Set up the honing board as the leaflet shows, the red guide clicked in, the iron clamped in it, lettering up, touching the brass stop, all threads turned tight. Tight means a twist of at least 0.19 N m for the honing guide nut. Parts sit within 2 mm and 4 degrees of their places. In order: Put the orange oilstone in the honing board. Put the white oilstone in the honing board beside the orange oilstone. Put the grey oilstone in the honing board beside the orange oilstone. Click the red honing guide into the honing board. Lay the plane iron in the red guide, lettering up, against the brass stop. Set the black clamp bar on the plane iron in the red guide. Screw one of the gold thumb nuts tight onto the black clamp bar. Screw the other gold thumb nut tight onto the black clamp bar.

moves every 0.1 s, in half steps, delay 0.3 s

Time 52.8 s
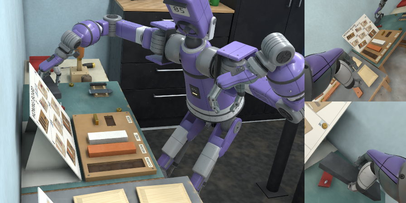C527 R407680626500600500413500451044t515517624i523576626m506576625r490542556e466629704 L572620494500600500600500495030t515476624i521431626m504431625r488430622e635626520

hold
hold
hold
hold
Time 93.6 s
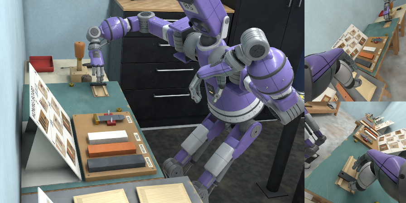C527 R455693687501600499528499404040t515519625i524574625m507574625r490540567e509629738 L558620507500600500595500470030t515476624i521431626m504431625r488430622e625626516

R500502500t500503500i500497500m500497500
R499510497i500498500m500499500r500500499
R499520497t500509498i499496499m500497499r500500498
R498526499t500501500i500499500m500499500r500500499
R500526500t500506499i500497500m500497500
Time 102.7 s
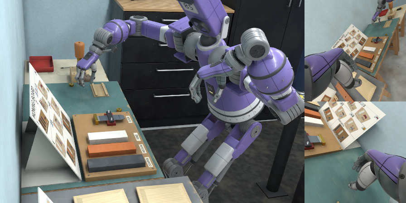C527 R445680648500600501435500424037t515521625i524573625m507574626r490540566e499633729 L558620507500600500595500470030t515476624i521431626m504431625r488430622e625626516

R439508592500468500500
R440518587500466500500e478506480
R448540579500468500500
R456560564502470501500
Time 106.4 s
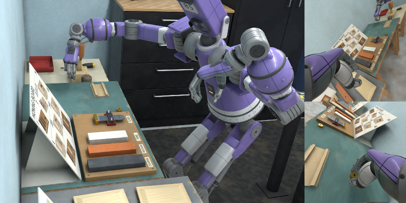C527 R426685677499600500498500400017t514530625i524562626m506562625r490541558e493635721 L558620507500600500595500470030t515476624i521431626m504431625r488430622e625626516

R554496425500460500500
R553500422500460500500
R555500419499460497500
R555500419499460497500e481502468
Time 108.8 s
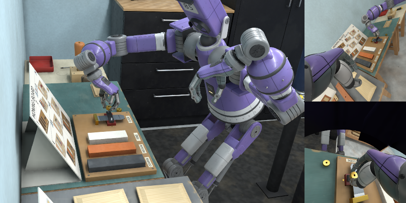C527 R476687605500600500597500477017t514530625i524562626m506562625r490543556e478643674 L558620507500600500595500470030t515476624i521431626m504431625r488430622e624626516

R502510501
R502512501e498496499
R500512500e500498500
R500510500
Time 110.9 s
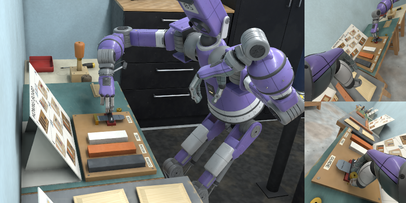C527 R476690605500600501499501400018t514529625i524561625m507562626r490543557e483641703 L558620507500600500595500470030t515476624i521431626m504431625r488430622e625626516

R502502501500576500500
R500502500502578501500
R500502500502582501500e485516448
R502502501502588501500
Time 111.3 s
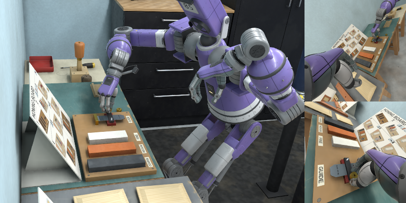C527 R476690605501600500448500415018t514529625i524562626m507562626r490542557e483642702 L558620507500600500595500470030t515476624i521431626m504431625r488430622e624626516

R500502500502596501500
R501502498502606501500e488526394
R503502499503612499500e488502387
R504502498503614499500e486456386
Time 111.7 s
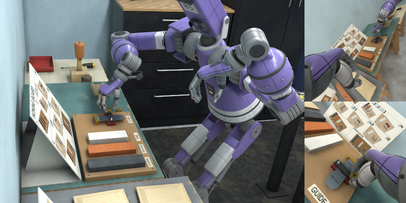C527 R476690605501600500408500461018t515529625i524562626m507562626r490542557e480647689 L558620507500600500595500470030t515476624i521431626m504431625r488430622e624626516

R501502498503612499500e488410390
R500500500504614501500e496398400
R500500500504608501500e506424417
R500500500503576499500e508458445
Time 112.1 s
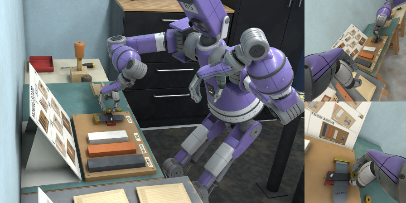C527 R476690605501600499404501527018t515530625i524562626m507563626r490542557e478645673 L558620507500600500595500470030t515476624i521431626m504431625r488430622e624626516

R500500500503540499500
R500500500501520498500e502490489
R500500500500514500500
R500500500500514500500e502490494
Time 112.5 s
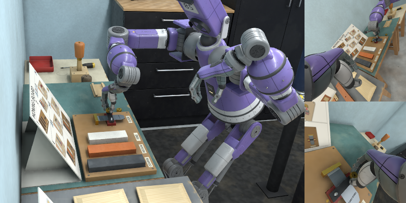C527 R476690605500600500440500580018t515529625i524562626m507562626r490542557e478629656 L558620507500600500595500470030t515476624i521431626m504431625r488430622e624626516

R500500500500514500500
R500500500500514500500e502490494
R500500500500514500500
R500500500500514500500t500509498e503488488
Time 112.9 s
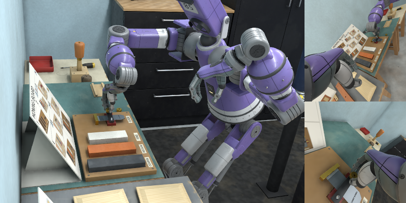C527 R476690605500600500448500586018t516529625i524562626m507562626r490542557e479628655 L558620507500600500595500470030t515476624i521431626m504431625r488430622e624626516

R500500500500514500500
R500500500500512500500
R500502500501512498500
R498500499501514498500
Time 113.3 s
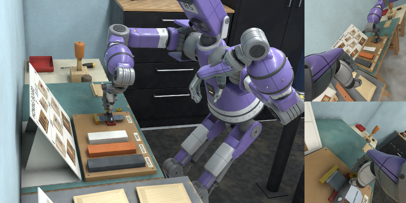C527 R476690605500600500456500590018t515529625i524562626m507562626r490542557e479626653 L558620507500600500595500470030t515476624i521431626m504431625r488430622e624626516

R511506491501508496500e507474478
R521510488502504494500e527404450 Le499502497
R508504498500512500500e552350434
R493496507498518503500t500504499e549380453
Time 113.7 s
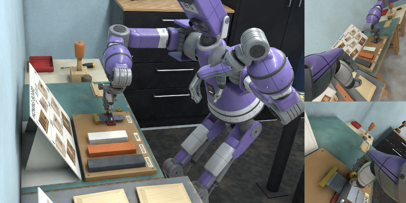C527 R476691605501600501465500594017t515530625i524563626m507563626r490542557e480625651 L558620507500600500595500470030t515476624i521431626m504431625r488430622e624626516

R488494507498512503500e527444478
Ri498491497
hold
Ri499494498m500499499
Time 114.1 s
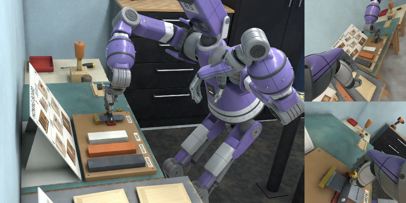C527 R477691605500600501472500596017t514531625i524564626m507561626r490542557e488603642 L559620506500600500595500470030t515476624i521431626m504431625r488430622e625626516

Rt501503500i500498500
R496496499t501500500i500501500m500501500e495504507
R496494499t500499500i500502500m500501500e490512510
R496496499500496500500t501499500i500502500m500502500e490512510
R497498501500464500500t501499499i500503500m500502500
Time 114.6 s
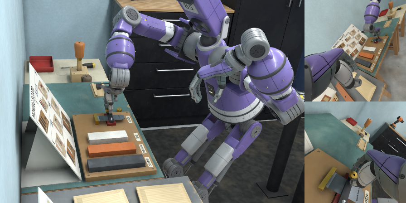C527 R477691605501600500472500596019t513529625i524564626m507562625r490542557e488603642 L558620507500600500595500470030t515476624i521431626m504431625r488430622e624626516

R499500502500422500500t501496500i500504500m500504500
R500500500500394500500t501493499i500506500m500508500r500499504e483496549
R500500500500386500500t501495500i500504500m500506500r500499505e472512573
R500502500498386499500t501499500r500499506e469524588
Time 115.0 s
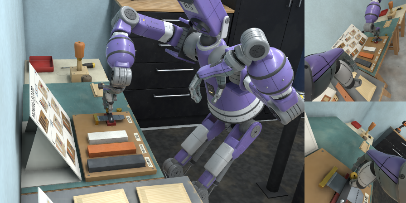C527 R476690605500600500449500586025t514526625i524567626m507565626r490542557e486603646 L558620506500600500595500470030t515476624i521431626m504431625r488430622e625626516

R500500500498386499500r500499505
R503500499498386499500r500499504e482514604
R503500499498386499500e485528621
R500500500498386499500e492540628
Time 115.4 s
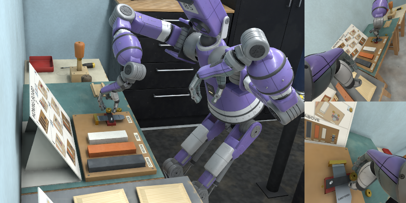C527 R476690605501600501405500532034t515522625i524571626m507571626r490541563e482605657 L558620507500600500595500470030t515476624i521431626m504431625r488430622e624626516

R499500502498388499500e502544628
R499500502497398501500
R499500502498408499500e513530584
R497500501498422499500
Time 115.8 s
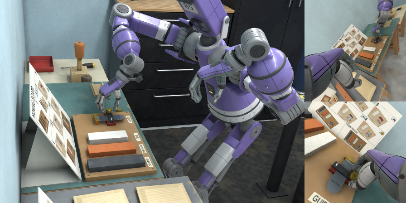C527 R476690605500600501416501446033t515523625i524571626m507571626r490540566e479612686 L558620507500600500595500470030t515476624i521431626m504431625r488430622e625626516

R497502501498432499500e508516537
R497502501498436499500
R499500502499438497500
R497498501498438499500
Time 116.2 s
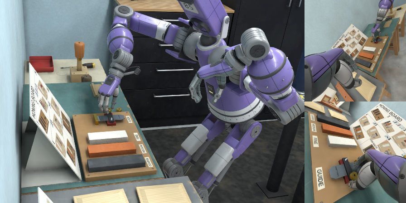C527 R476690605499600501460501408033t515523625i524571626m507571626r490540566e481616698 L558620507500600500595500470030t515476624i521431626m504431625r488430622e625626516

R498500499500434500500
R499500497500428500500e491550492 Le502500501
R501500498500420500500
R499502502499410497500
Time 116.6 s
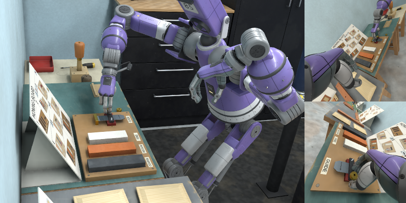C527 R476690606500600501503501400033t515523625i524571626m507571626r490540566e481616698 L558620507500600500595500470030t515476624i521431626m504431625r488430622e625626516

R500500500498402499500
R501500498500394500500e482524417
R501500498500388500500
R501500498500384500500e489508388
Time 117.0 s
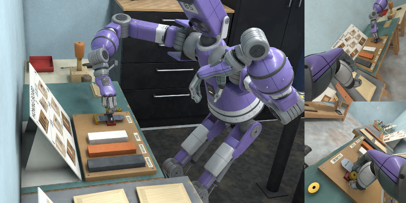C527 R476690606500600500560500420033t515523625i524571626m507571626r490540566e478627692 L558620507500600500595500470030t515476624i521431626m504431625r488430622e625626516

R500502500502384501500
R498500499502382501500e507488391
R500502500503384502500
R498500499502384504500e515486411
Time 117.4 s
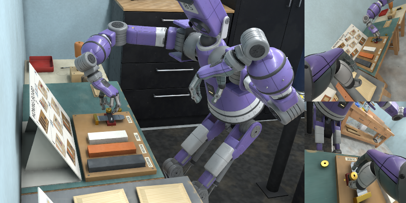C527 R476690605501600499597499477033t515523625i524571626m507571626r490540566e476629677 L558620507500600500595500470030t515476624i521431626m504431625r488430622e625626516

R499502502502386504500
R497498501501384503500e515482447
R497498501501388503500e513466456
R497500501502422504500e511462474
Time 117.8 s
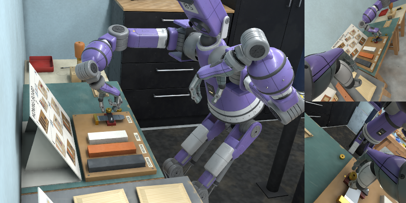C527 R476690605501600499578500563033t515523625i524571626m507571626r490540566e479628654 L558620507500600500595500470030t515476624i521431626m504431625r488430622e625626516

R499500502503464502500
hold
hold
hold
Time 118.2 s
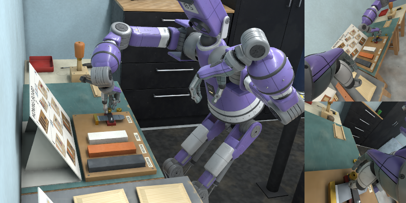C527 R476690605501600500533500594033t515523625i524571626m507571626r490540566e481622648 L558620507500600500595500470030t515476624i521431626m504431625r488430622e625626516

hold
Rt500506500i500494500m500495500
Rm500494500
Rt500506500i500493500m500494500
R500502500t500505500i500494500m500494500
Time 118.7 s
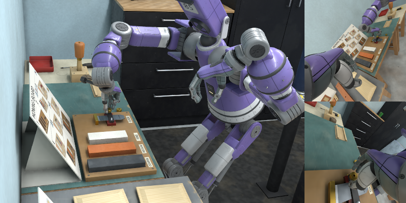C527 R476690605501600501533499594033t515523625i524571626m507571626r490540566e481622648 L558620507500600500595500470030t515476624i521431626m504431625r488430622e625626516

Rt500502499i500498499m500499499
Rt500506498i499498499m499498499r500500499
R500500500499506502500t500508498i499498499r500500497
R500502500500520500500i500497499m500497499
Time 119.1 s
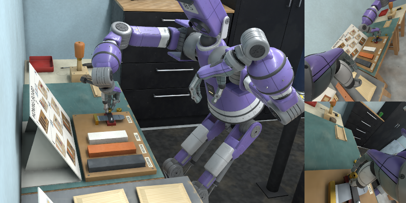C527 R476690605500600501533499594020t515528625i524563626m507564626r490540566e481622648 L558620507500600500595500470030t515476624i521431626m504431625r488430622e625626516

R500502500500544500500i500496499m500497499r500500497
R500502500500578500500r500500497e494512520
R499502502500604500500t502507498m500497499
R499502502500616500500r500501497e484512555
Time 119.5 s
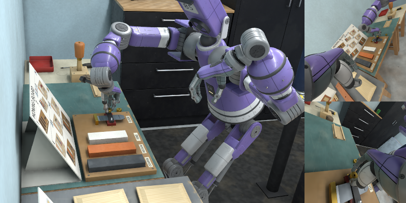C527 R476690605500600500541499591018t514530624i524563625m506563625r490540563e481623649 L558620507500600500595500470030t515476624i521431626m504431625r488430622e625626516

R500502500500616500500
R500500500499614502500e484502586
R500500500497614501500r500501498e490492600
R500500500498616499500
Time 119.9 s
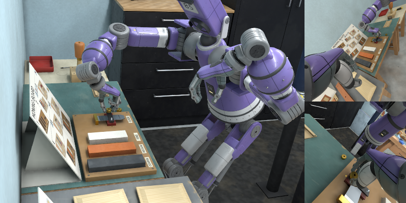C527 R476691605500600501591500541018t514530624i524562625m506563625r490541559e479626655 L558620507500600500595500470030t515476624i521431626m504431625r488430622e625626516

R500500500498612499500e502488603
R500502500498606499500
R500500500499598502500
R500500500499588502500e514474568
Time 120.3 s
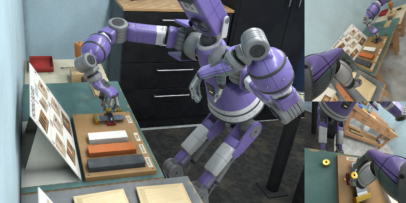C527 R476691605500600501589501454018t515530624i524563625m506563625r490542557e477624679 L558620507500600500595500470030t515476624i521431626m504431625r488430622e625626516

R500500500498580499500
R500500500498574499500
R500502500498570499500e512480532
R500500500500566500500e509492526
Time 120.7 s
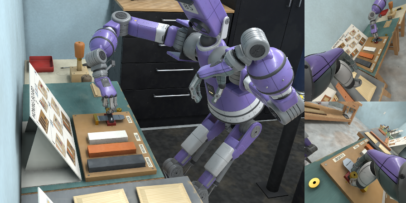C527 R476691605500600501543501410018t515530624i524563625m506563625r490542557e479619693 L558620507500600500595500470030t515476624i521431626m504431625r488430622e625626516

R500500500500562500500e506500519
R500502500500556500500
R500500500500554500500
R500500500500552500500
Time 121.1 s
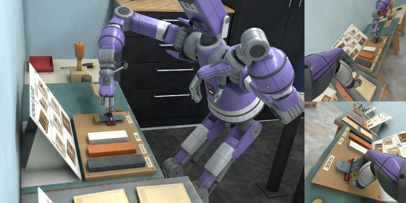C527 R476691605500600501498501400018t515530624i524563625m506563625r490542557e481617699 L558620507500600500595500470030t515476624i521431626m504431625r488430622e625626516

R500502500500550500500
R500500500500552500500
R498500499500556500500
R498500499500564500500
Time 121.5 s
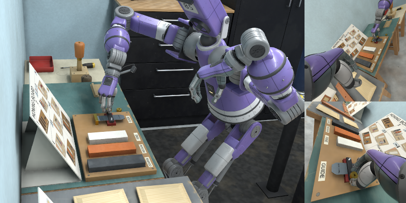C527 R476691606500600500462501407018t515530624i524563625m506563625r490542557e481617699 L558620507500600500595500470030t515476624i521431626m504431625r488430622e625626516

R498500499500574500500e486504449
R500502500502588501500
R498500499502604501500e483500401
R498502499502610501500
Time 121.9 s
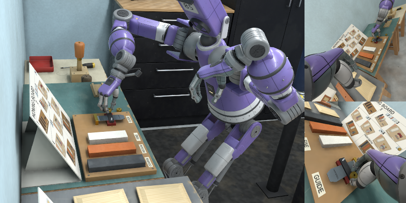C527 R476691606501600500426501432018t515530624i524563625m506563625r490542557e479620693 L558620507500600500595500470030t515476624i521431626m504431625r488430622e625626516

R498500499502616501500e494498385
R500500500502614501500e503502390
R500500500502618501500e509494399
R500502500502616501500e516482406
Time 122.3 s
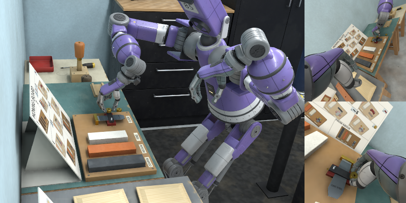C527 R476691605501600500400501501018t515529624i524562625m506563625r490542557e477620673 L558620507500600500595500470030t515476624i521431626m504431625r488430622e625626516

R500500500503606499500e518468420
R500500500501580498500e520470443
R500500500500554500500t503507498i499497499e513482467
R500500500500542500500e509492477
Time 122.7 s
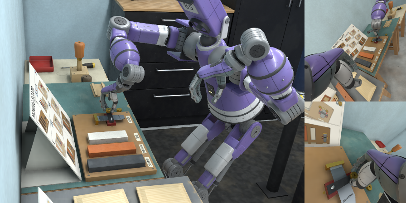C527 R476691605500600500425500566018t515529624i524562625m506563625r490542557e478619659 L558620507500600500595500470030t515476624i521431626m504431625r488430622e625626516

R500500500500538500500e509488480
R503502499501536498500e520462468
R500500500501532498500e536432454
R497498501500520500500e530444467
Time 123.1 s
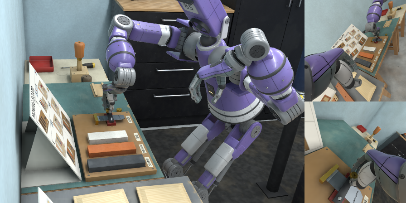C527 R476691605500600500459500591018t515529624i524562625m506563625r490542557e482614649 L558620507500600500595500470030t515476624i521431626m504431625r488430622e625626516

R497498501
hold
hold
Rt501504499i499498499m500499499
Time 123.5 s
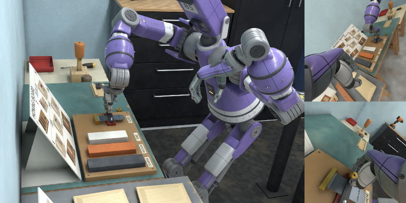C527 R476691605500600500473500596018t516530624i524563625m506563625r490542557e487605643 L558620506500600500595500470030t515476624i521431626m504431625r488430622e625626516

R500498500t500501500i500499500m500499500e495506507
Rt500499500i500501500m500501500e493512507
R497498501500492500500t500499500i500502500m500502500
R498498499500456500500t500498500i500503500m500503500
R500500500500414500500t501498500i500503500m500503500
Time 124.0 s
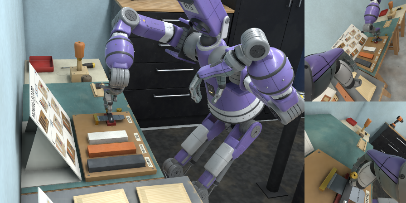C527 R476691605500600500473500596019t515528624i524563625m506563625r490542557e486606644 L558620507500600500595500470030t515476624i521431626m504431625r488430622e625626516

R502500501500390500500t500495500i500505500m500505500r500499503e487484551
R502500501498386499500t500497500i500505500m500505500r500499505e475508572
R500500500498388499500r500499506e469522591
R500500500500386500500r500499505
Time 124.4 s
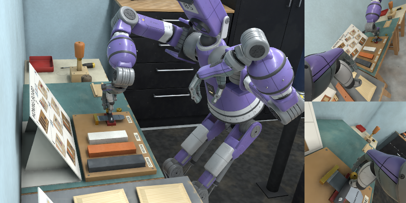C527 R476690605500600501437500578025t516526624i524566625m506567625r490542557e485603649 L558620506500600500595500470030t515476624i521431626m504431625r488430622e625626516

R500502500500386500500e481520608
R502500501498388499500r500500502
R500500500498388499500e494542629
R500500500498388499500r500500501
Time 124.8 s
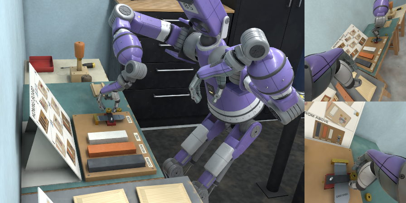C527 R476690605500600500402500518032t515523624i524571625m506571625r490540564e481606663 L558620507500600500595500470030t515476624i521431626m504431625r488430622e625626516

R499502502498398499500e510538602
R497500501498412499500
R497500501498424499500e511520551
R497500501498432499500
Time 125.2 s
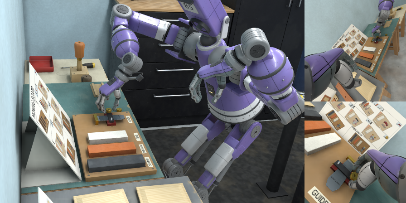C527 R476690605500600501424501435032t515523624i524571625m506571625r490540566e480613691 L558620507500600500595500470030t515476624i521431626m504431625r488430622e625626516

R499502502499438497500e505514518
R497500501498438499500
R497502501498436499500
R497496498500434500500
